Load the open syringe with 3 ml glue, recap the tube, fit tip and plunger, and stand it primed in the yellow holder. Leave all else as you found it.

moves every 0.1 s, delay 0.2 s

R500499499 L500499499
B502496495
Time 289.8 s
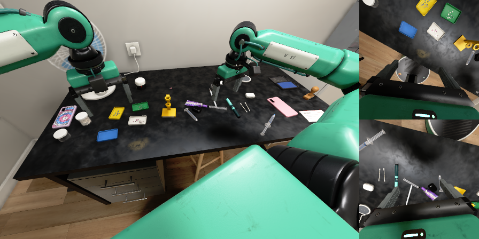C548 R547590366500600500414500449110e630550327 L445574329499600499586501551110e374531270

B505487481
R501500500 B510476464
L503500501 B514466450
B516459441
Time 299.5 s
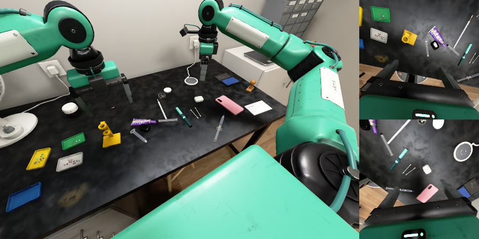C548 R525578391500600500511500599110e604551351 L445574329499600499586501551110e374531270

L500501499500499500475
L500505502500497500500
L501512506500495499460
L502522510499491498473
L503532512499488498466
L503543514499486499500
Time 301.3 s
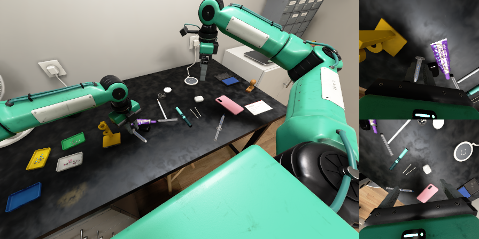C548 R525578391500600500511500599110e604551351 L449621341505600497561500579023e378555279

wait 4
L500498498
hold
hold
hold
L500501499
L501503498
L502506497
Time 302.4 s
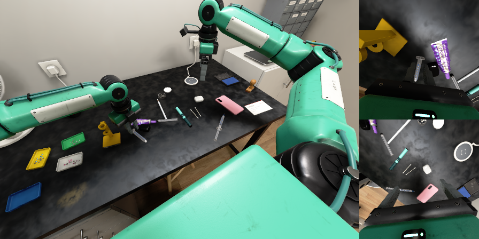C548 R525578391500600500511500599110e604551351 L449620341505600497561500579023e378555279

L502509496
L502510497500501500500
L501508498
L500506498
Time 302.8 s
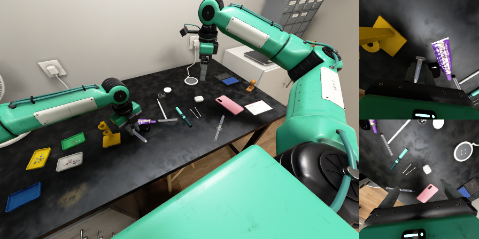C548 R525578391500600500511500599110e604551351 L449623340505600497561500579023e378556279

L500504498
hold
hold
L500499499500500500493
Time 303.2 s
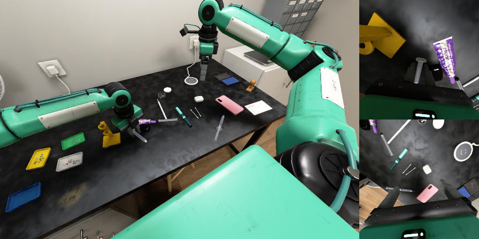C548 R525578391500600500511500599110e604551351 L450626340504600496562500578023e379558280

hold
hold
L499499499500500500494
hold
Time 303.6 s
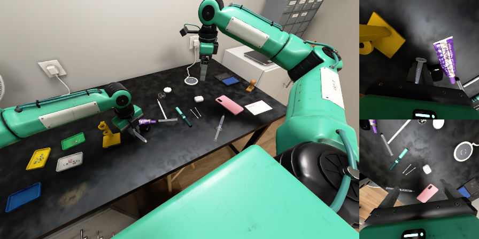C548 R525578391500600500511500599110e604551351 L450627340504600496562500578016e379558280

L500499499501500500495
hold
hold
L500499499500500500504
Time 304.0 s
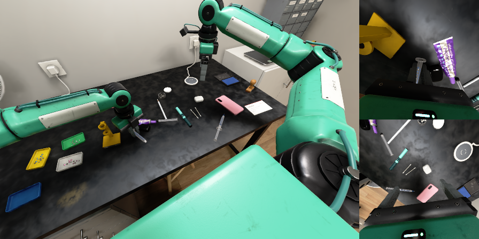C548 R525578391500600500511500599110e604551351 L450627340504600497562500578013e379558280

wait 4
L499496499
L499493499
L500488499
R500499499500500500496 L500484499
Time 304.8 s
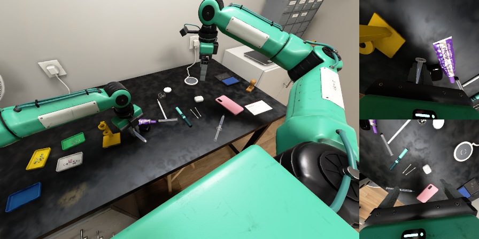C548 R525578391500600500511500599110e604551351 L450626340504600497562500578013e379558280

R499499498500497500500 L499481498501501500500
R497499497500492500495 L498479498503502499500
R493500494500480500500 L497478498506504498500e492487492
R489502492500467500495 L495477498509507498500e488487488
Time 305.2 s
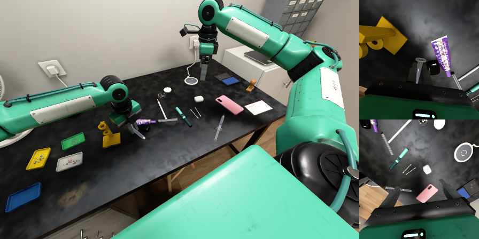C548 R524578391500600500505500600101e604551351 L449617339505600499563498577013e377554278

R486503490500458500500 L493476498511509498500
R484503489500452500494e490499506 L493477498512509497500
R484504489501451500500 L493479498512509498500
R485505489501451501495 L494479498512509499500
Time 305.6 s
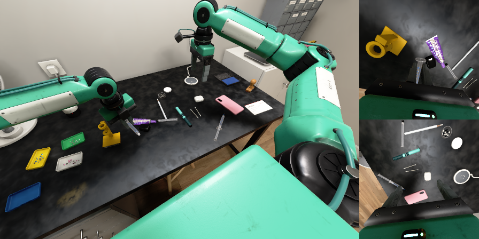C548 R519580387500600500447500585090e601552354 L447608339509599514572484568013e370549271

R485506489500450500500 L494480498513509499500
R484505489500451500495 L493481498513508499500
R483506489500451500500e489502506 L492481498513508499500
R484506489500450501494e490500505 L493481498513508500500
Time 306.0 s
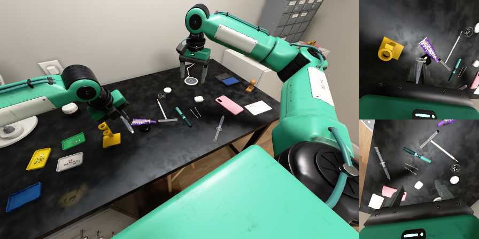C548 R512583383500600500403500526080e597554356 L444599339514594531580471553013e364548263

R485505489500450501500 L494482497513508501500
R485506489500451500495 L494483497513508501500
R484507489500451500500 L493484498513508501500
R484508490500451500494 L492486498513508502500
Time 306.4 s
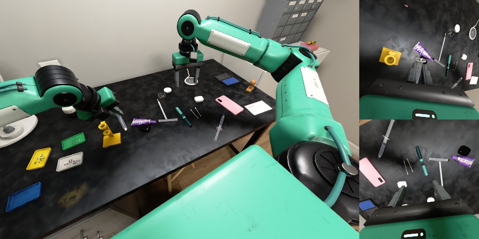C548 R506586379500600500408500460068e594554357 L442592338518587545585463538013e359547257

R485507490501451501500e488503505 L493486497514507502500
R485507489500451501495e487500505 L493487497514507502500
R485508488500451500500 L493488497514507503500
R484509489500451500494 L493489497514506503500
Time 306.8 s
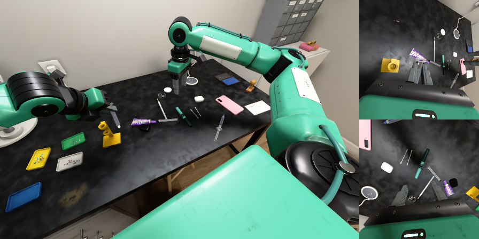C548 R499589375500600500461500408057e589556360 L439586338522577560589459519013e354548248

R485509490500451501500 L493490497514506503500
R485509490500450501495 L493490497514506504500
R485509489501450501500e486503505 L493491496514505505500e493506482
R484509489500451501494e486502504 L493492497514505504500
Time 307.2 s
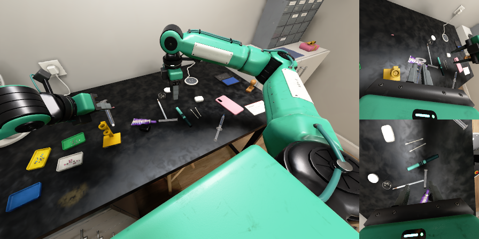C548 R492594371500600499535499406046e583558362 L436582337525564573592462501013e350552240

R485510489500451500500e485504504 L493493497514505504500
R485511490500451500495 L493494496514504505500
R485511490500450501500 L493495496514503505500
R485511489500450501494 L493496496514503505500
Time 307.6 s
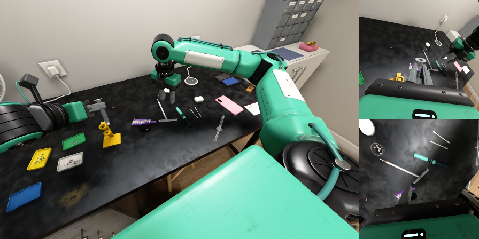C548 R485599367501600499590499456035e577561364 L433579336528549583594469487013e347556231

R485511489500451501500 L493496497514503505500
R485512489500450501495e485503503 L493497497514503506500
R485512490500450501500 L493499496514502506500
R485512490500451501495 L493499496514502506500
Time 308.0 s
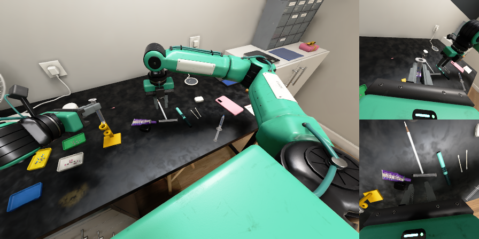C548 R478605362501600499595500530024e570564365 L430577335529532590595480477013e345563224

R485512489500451501500 L493500496514501506500
R486514490500452501500 L494503496513501505500
R488518492500461501500 L496505497510501504500
R491523494500471501500e491508500 L498507498507500503500
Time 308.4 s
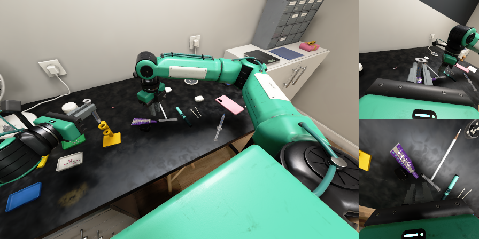C548 R472609358500600499548500588020e564565366 L427577334529515595596495472013e345572217

R496521496500483500500 L500507499
R499515498500493500500 L500506499
R501508499
L501500499
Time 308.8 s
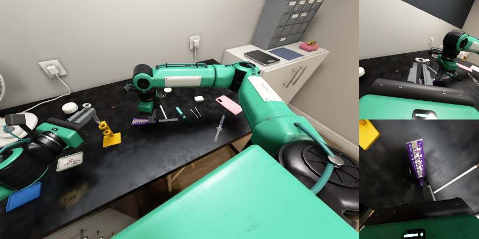C548 R468619356501600499513501599020e560569367 L426580333529508595596500471013e347581213

hold
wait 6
R501500500 L501499500
hold
hold
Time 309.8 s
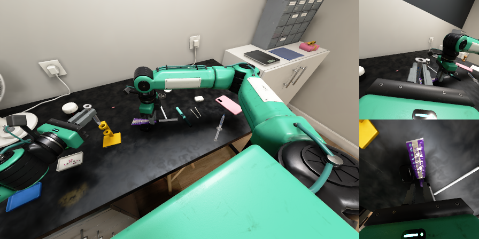C548 R468620356501600499512501599020e560570366 L426580333529508595596500471013e347582212

L501500499
hold
hold
R501500501 L502501500e499497502
R501500502 L503505500e501501503
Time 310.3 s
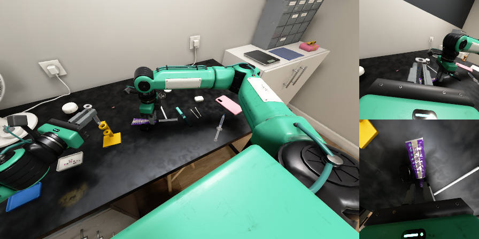C548 R468620356501600499512501599020e560570366 L426581333529508595596500471013e347582213

R501501503 L503512500499500499500
R501503503501500501500 L502517500
R501503502 L502520500
R501503501 L502521499
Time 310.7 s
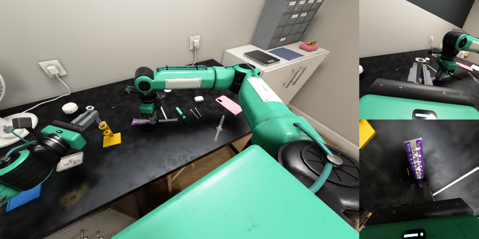C548 R469621357500600499512501599020e561571366 L427585333529508595596499471013e347585213

R501503500 L501517499
R501504500 L501512499
R500504500 L501508499
R500504499 L501505499
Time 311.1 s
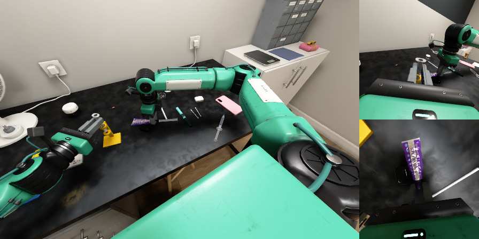C548 R469623358500600500512500599020e561572366 L427593333529508595596499471013e349591211

R501503499 L501503499
L501502499
R500500499
R500500499
